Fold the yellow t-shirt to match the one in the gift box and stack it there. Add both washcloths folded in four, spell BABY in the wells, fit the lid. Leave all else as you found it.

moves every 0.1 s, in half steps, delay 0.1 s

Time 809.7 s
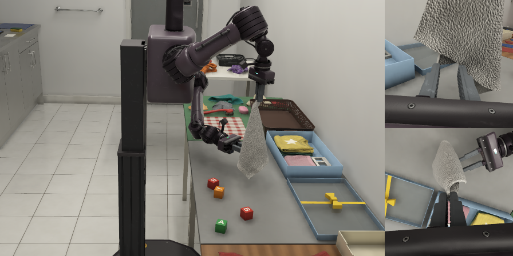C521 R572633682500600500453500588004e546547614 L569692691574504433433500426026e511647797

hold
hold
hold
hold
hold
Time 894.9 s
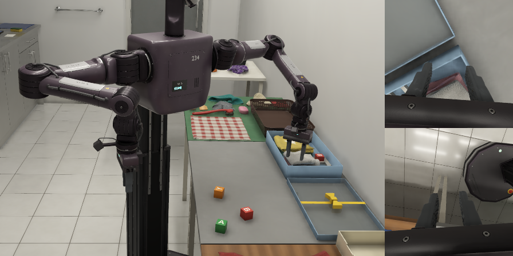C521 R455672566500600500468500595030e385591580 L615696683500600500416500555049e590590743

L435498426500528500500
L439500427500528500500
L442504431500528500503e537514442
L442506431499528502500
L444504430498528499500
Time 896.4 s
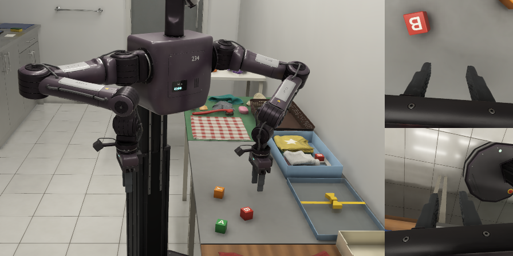C521 R455672566500600500468500595030e385591580 L567700624500600500483500599052e605605683

L444504432500528500500e470494404
L443506433500528500500e466480404
L447508439498524499500
L448510446497520501500
L451512452499518502500
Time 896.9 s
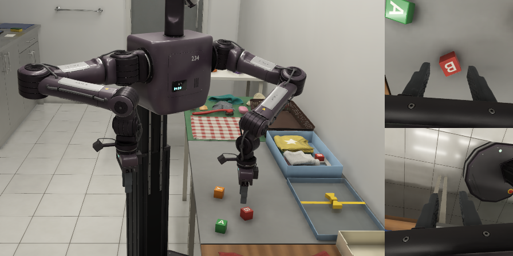C521 R454673565500600500468500595030e385591580 L552702605500600501508499600055e597604659

L452512452500518500500
L451510452498518499500
L449512451498518499500
L449512451500518500500
L454510453500518500500
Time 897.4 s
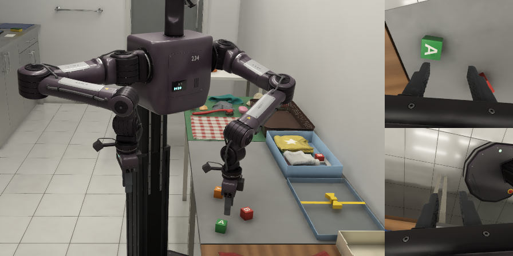C521 R454673565500600500468500595030e385591580 L538706591500600501525499597055e584608643

L473504472
L492500494
L502498505497500501500
hold
L501498503
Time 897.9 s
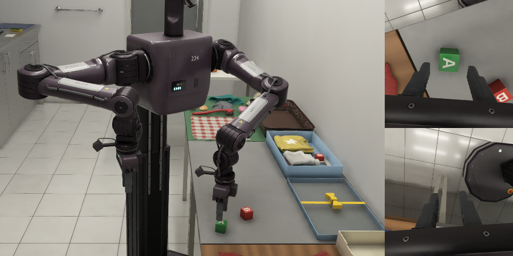C521 R455672566500600500468500595030e385591580 L533707586500600500532500595055e577609637

hold
hold
L501500503
hold
L502500505
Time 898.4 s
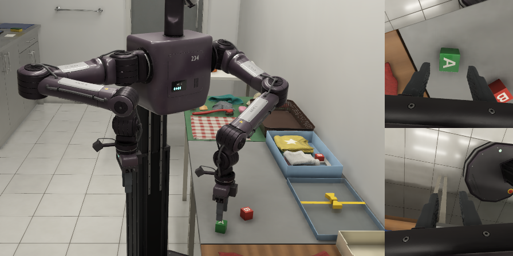C521 R454673565500600500468500595030e385591580 L533707586500600500532500595055e577609638

hold
hold
hold
L502516501500500500497
L502534501500498500496
L501536503
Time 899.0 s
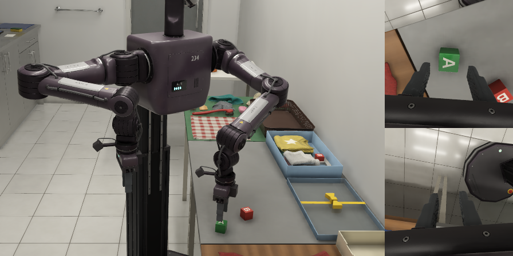C521 R454672566500600500468500595030e385591580 L533708586500600500532500595055e577609638

L501530503e486510492
L499526502500500500500
L499522502
L501514503
hold
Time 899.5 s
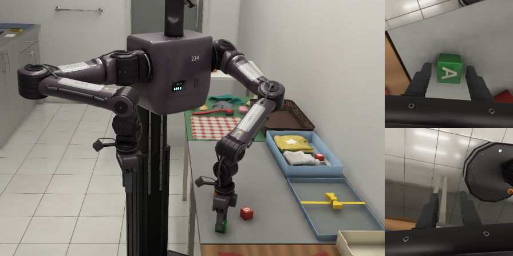C521 R454673566500600500468500595030e385591580 L533717586500600501531499595051e574613637

hold
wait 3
L500498504
hold
L501498503
hold
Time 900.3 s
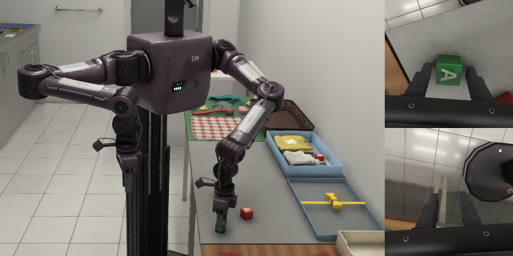C521 R454672566500600500468500595030e385591580 L534718586500600500531500595051e574613637

hold
L501498503500500500495
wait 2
L501500503500500500495
L500500504500500500495
L498498504500500500495
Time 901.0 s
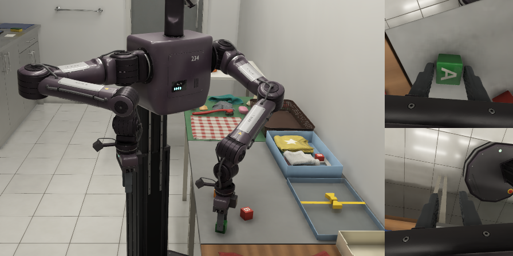C521 R454672566500600500468500595030e385591580 L534718586500600501531499595044e574613637

L499498502500500500495
L499498502500500500495
L501498503500500500495
hold
hold
L501498503498500499495
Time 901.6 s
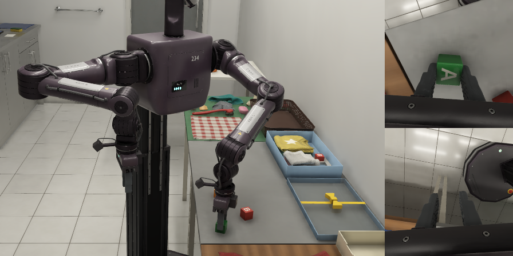C521 R454673566500600500468500595030e385591580 L534718586500600501531499595034e574613637

hold
L498500504500500500504
hold
L500494504
L502468505499500502500
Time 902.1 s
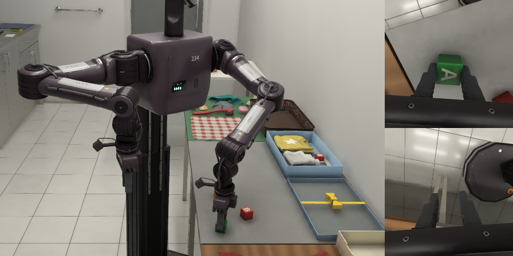C521 R454672566500600500468500595030e385591580 L534718586500600501531499595034e574613637

L508444512499502502500
L523448529499508502500
L537462547500512500500
L543470554500514500500
L543472554500514500500
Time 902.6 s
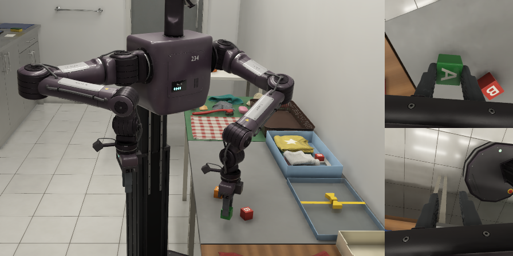C521 R454673566500600500468500595030e385591580 L539706593500600500537500593034e583607642

L543474554500514500500
L544476555500514500500
L550482564502516501500e541476553
L557488573502516501500e543474565
L560492576500518500500
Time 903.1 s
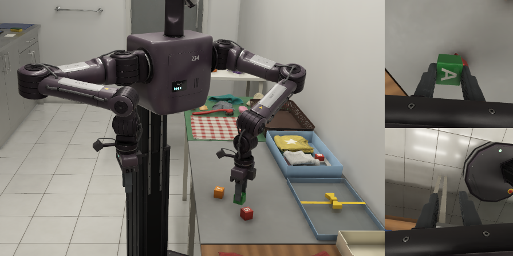C521 R454673565500600500468500595030e385591580 L552700608499600500550500587034e596601656

L560494576500518500500
L560494576500518500500
L558492575500518500500
L557492577500518500500
L560492576500518500500
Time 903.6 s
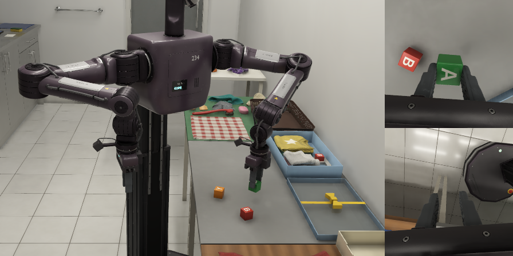C521 R455672566500600500468500595030e385591580 L568699629499600500564500577034e606596680

L560494576500518500500e504480590
L558494575501518498500
L558492575501518498500
L558492575500518500500
L558492575500518500500
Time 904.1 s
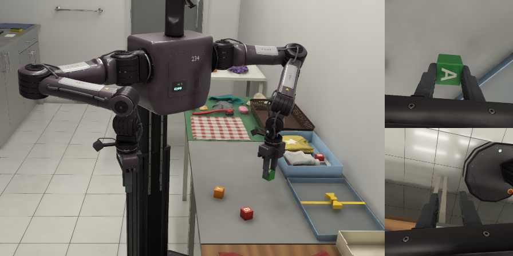C521 R455672566500600500468500595030e385591580 L586697651500600500577500564034e606591713

L560494576500518500500
L560494576500518500500
L558494575500520500500
L561494568501520498500
L565498563501518498500
